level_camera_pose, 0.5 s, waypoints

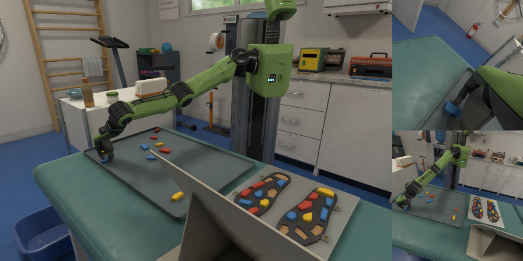R -357 430 828, 0 100 1, -84 -1 54, 16, tips 15 25 124, 15 68 125, 7 44 74, -10 40 66. Base. Camera 452, -1 36 93, 100 2 0
R411608457500600501416499554016t500500500i500500500m500500500r500500500 B500500500

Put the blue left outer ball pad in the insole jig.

R411608457500600501416499554009t500504500i500496500m500500499
